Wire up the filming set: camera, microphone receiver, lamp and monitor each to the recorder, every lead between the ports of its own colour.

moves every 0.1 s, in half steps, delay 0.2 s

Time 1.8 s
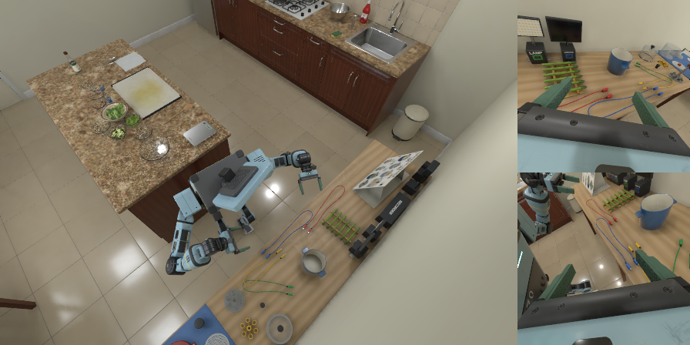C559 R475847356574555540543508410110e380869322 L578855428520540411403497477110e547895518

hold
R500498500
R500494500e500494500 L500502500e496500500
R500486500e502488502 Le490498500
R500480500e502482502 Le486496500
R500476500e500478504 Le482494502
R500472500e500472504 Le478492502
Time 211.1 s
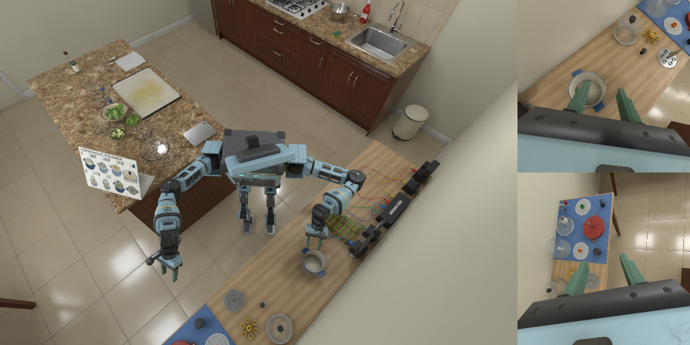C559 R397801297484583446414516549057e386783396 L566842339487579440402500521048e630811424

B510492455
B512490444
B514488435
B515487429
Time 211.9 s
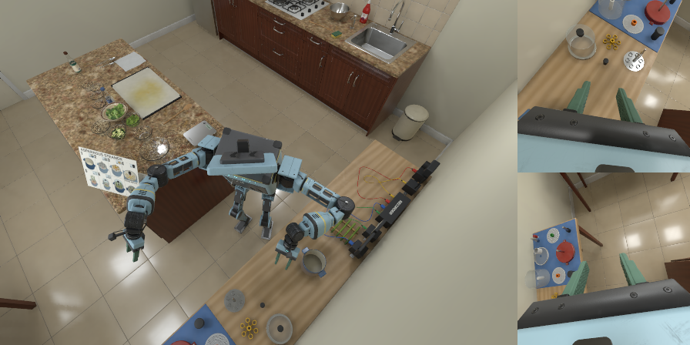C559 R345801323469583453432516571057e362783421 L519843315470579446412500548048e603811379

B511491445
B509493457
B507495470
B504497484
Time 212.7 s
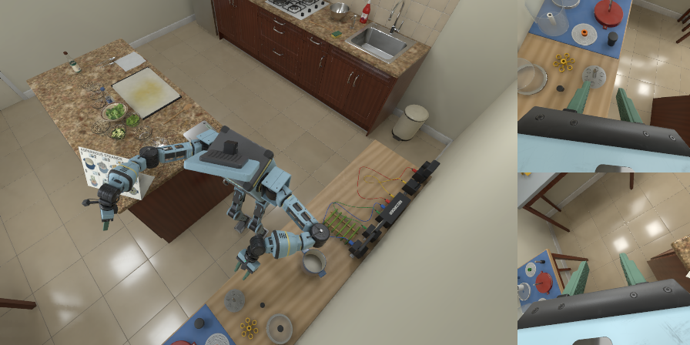C559 R304801359458583462453516587057e346783450 L470842306457579455428500569048e568811345

B515498445
B518497436
B519497430
B520497426
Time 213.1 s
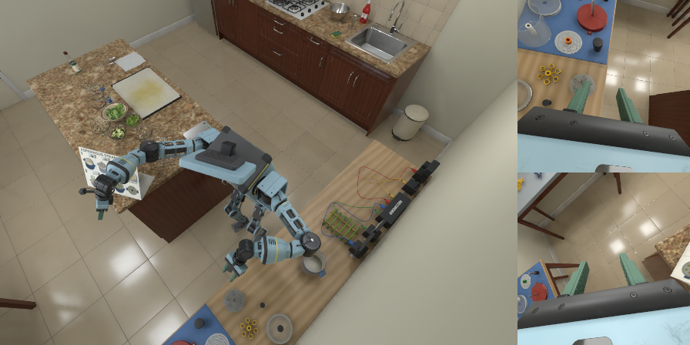C559 R292801375454583467463516591057e343783460 L451843304453579461436500577048e553811333

B520497425
B519497428
B517497434
B515498443
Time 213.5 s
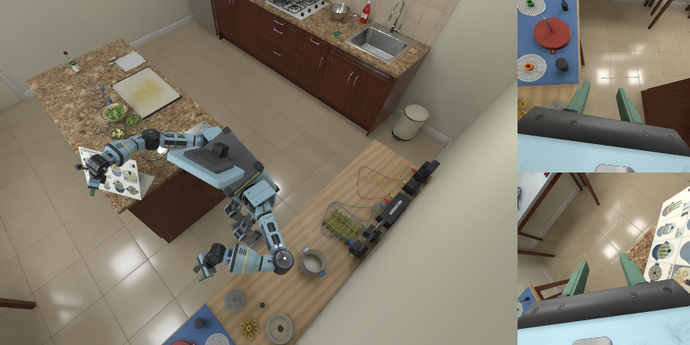C559 R272801410448583478483516597057e341783482 L413843306445579472454500589048e518811312

B512499455
B508499468
B505499482
hold
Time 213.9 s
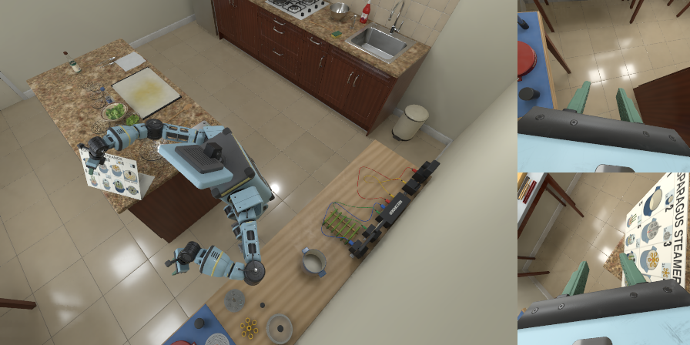C559 R262801440445583487500516599057e342783499 L382843314441579481470500595048e488811302

hold
hold
hold
hold
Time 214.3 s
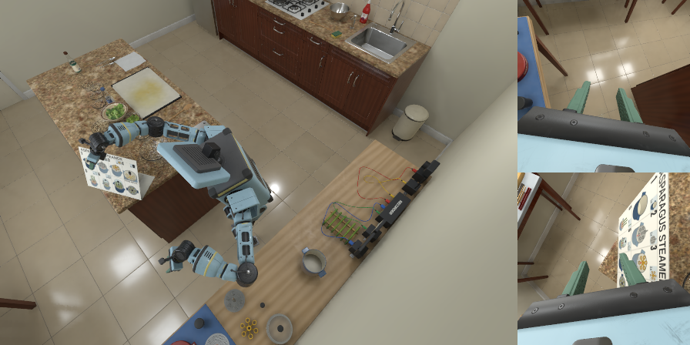C559 R261801446445583489503516599057e343783503 L377842316441579483473500596048e482811301

hold
R496510522494504500500 L496492502500504502500
R494518546488506498500 L494484506498510506500
R489528570484508496500 L492474510498514510500
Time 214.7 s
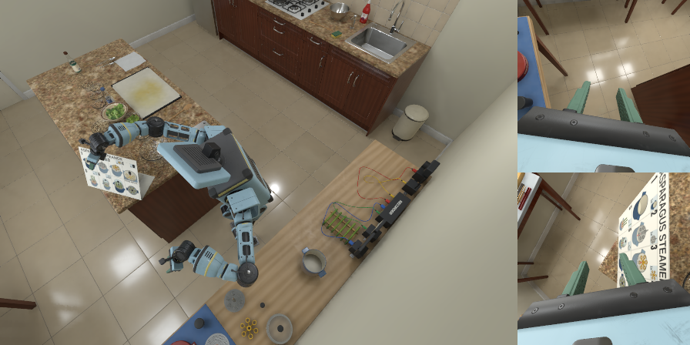C559 R261801446445583488503516599057e343784504 L377842316441579484473500596048e482811301

R487534582480512496500 L490470512498518510500
R485538586478512498500 L488468512498518510500
R485536586476512498500 L488468512498518512500
R487536586478512498500 L490468512498518512500
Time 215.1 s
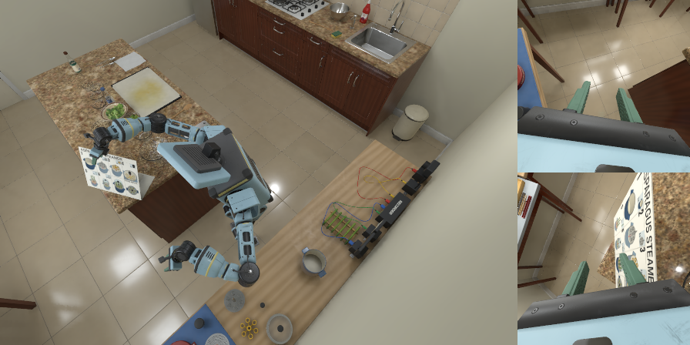C559 R258807462446582482512529595057e343791521 L375837318434574489484500599048e484810301

R487536586478512500497 L490468510500520512500
R485544572480510500500 L488468510500520512500
R483550554482508500496 L488470512500518512500
R486554518490504500500 L490470512500518512500
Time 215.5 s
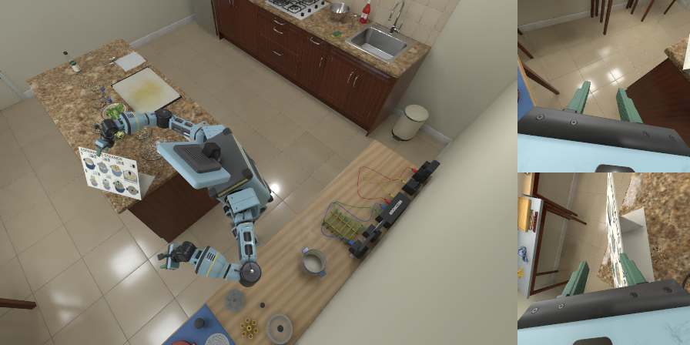C559 R256814478444579475519542589054e346797532 L373831320428569497496500600048e485810301

R490554490496502500497 L490468512502518512500
R492554472 L490468510502518510500
R492550472 L490470512502520510500
R492542476 L490468514502520512500
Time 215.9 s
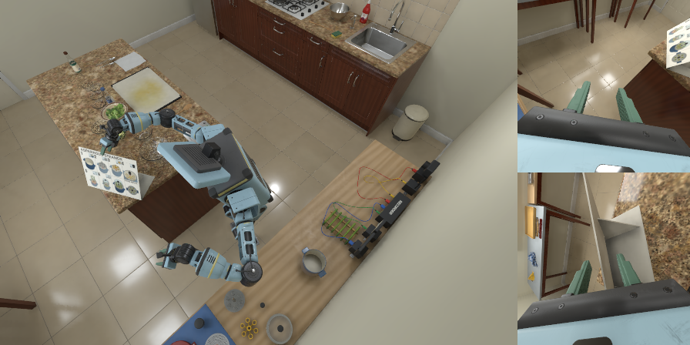C559 R253826482444577470523550584047e347804537 L370823323422561509511500599048e486810301

R494530482 L490470514502518512500
R498518490 L492476510502514510500
R500508496500500500497 L496484506502510506500
L498492504
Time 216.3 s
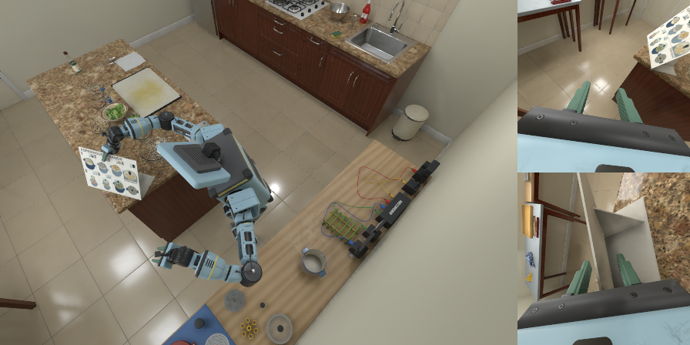C559 R251834478444577470523549584047e346806536 L368817326419555520524500597048e485810301

hold
L500500500
R500500500500500500460
R500500500500500500460
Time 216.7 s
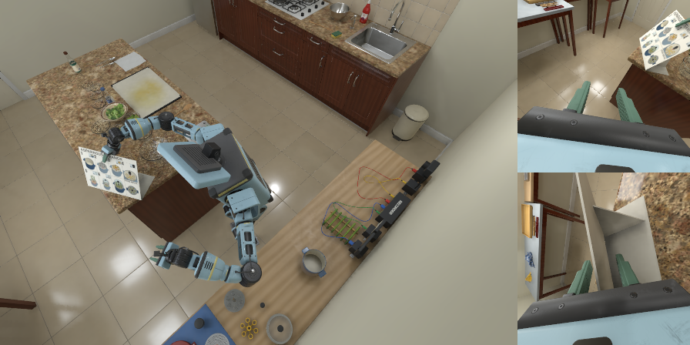C559 R251835477444577470523549584044e346807535 L368815327419553524528500596048e485810301

R500500500500500500470
hold
hold
hold
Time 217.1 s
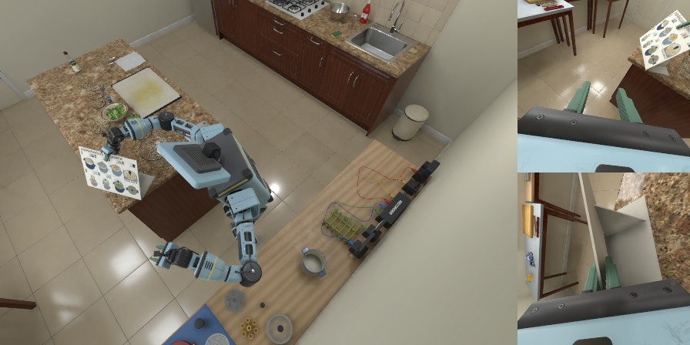C559 R251834477443577470522550584003e346807535 L368815326419553524528500596048e485810301

hold
hold
R498488502e502488500
R502474500500498500500
R518454484500488502500
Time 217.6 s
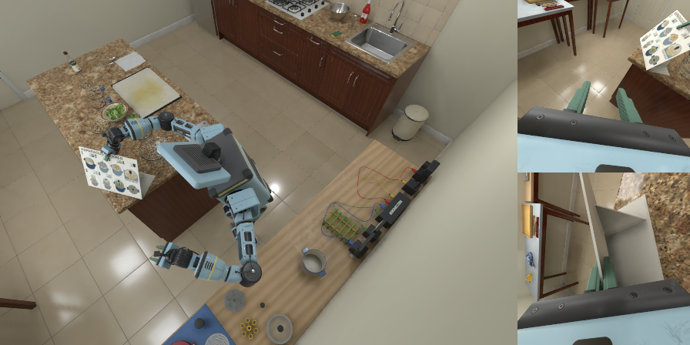C559 R251835477444577470523550584003e346807535 L368815326419553524528500596048e485810301

R540448462500476502500
R563454445500464504500
R577468433500454504500
R583478429500448504500
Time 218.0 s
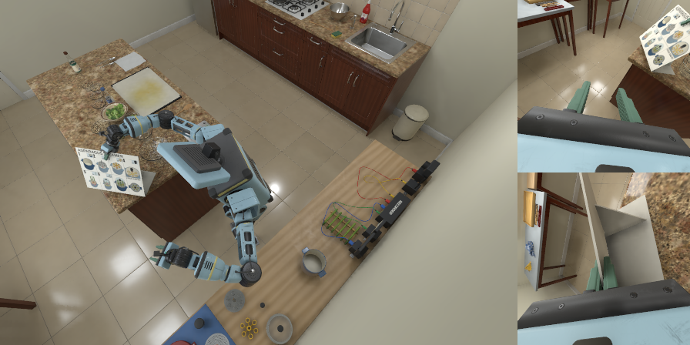C559 R259825470449577462508549587003e347803536 L368815326419553524528500596048e485810301

R585482427500448504500
R587486427500448504500
R587490427500448502500
R585492429500448502500e494498488
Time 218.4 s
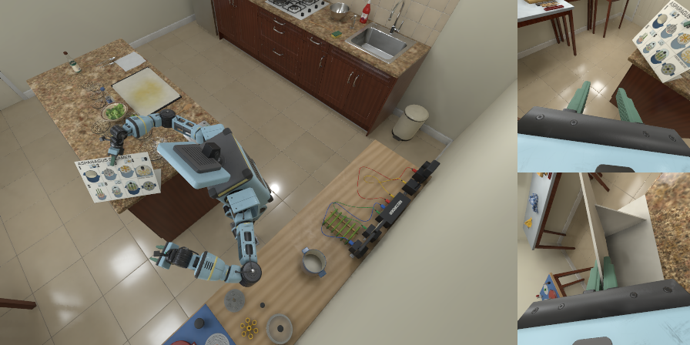C559 R275822457462576447478548585003e348804538 L368815327419553524528500596048e485810301

R583494431498450504500e492498486
R585496431498450504500e490502482
R585500433500450502500e488506476
R583496435498450502500e486502470
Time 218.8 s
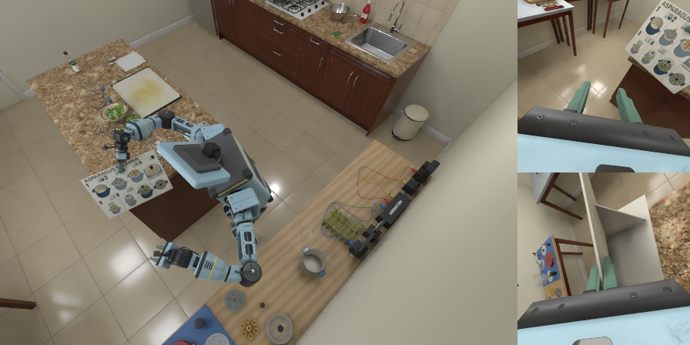C559 R295821441486575436443547567003e346804535 L368815326419553524528500596048e485810301

R583498437498452502500
R583500437498452502500
R585498437498450504500
R583500437498450502500
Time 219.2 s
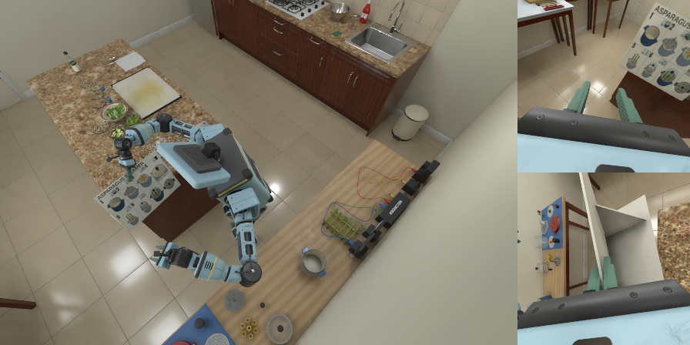C559 R314820427509575434422546541003e343805527 L368815327419553524528500596048e485810301

R581500439498452502500
R564498453498464502500
R544498468498476500500
R522498486498488498500
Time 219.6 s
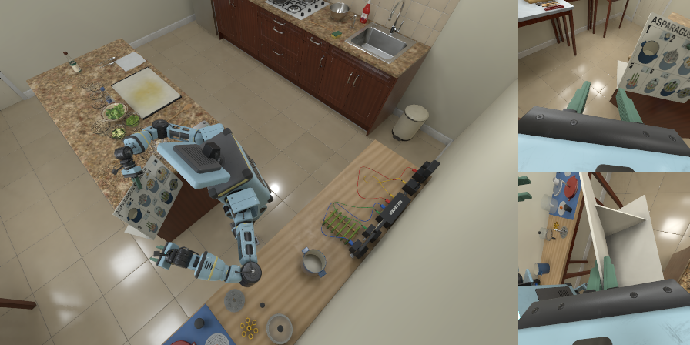C559 R329820416528574439412545514003e340806518 L368815326419553524528500596048e485810301

hold
L500500500
R498498500500500500500
R500498500
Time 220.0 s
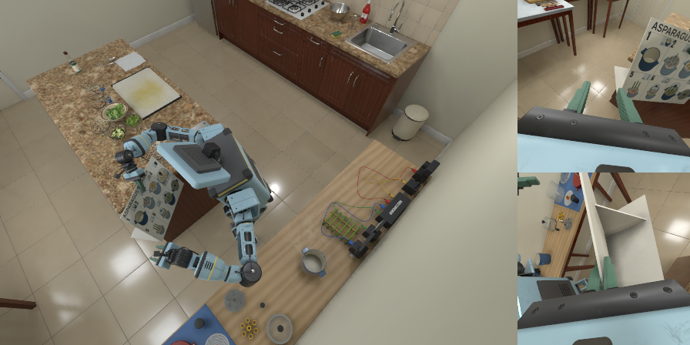C559 R333820413533574441411545507003e339806514 L368815327419553524528500596048e485810301

B499500501
B496500507
B491500519
B483500533
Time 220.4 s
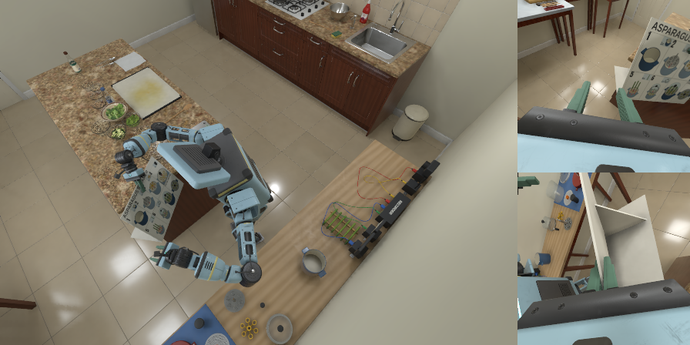C559 R333820412534574442411545506003e339806513 L369815326419553523527500596048e487810302

B476501546
B471500557
B467500566
B464499572
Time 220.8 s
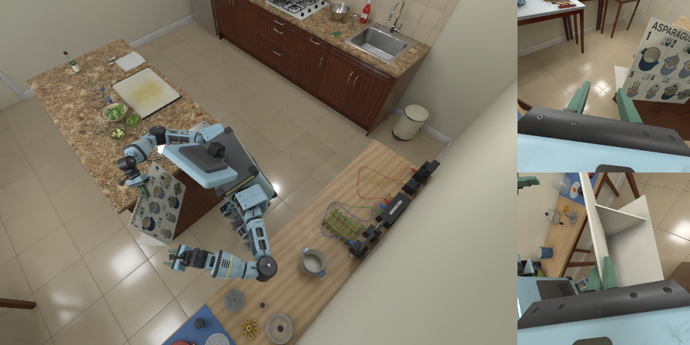C559 R344820403539574445411545497003e339806505 L389815321417553515517500599048e504810307

B462499575
B462499576
B463500573
B465500569
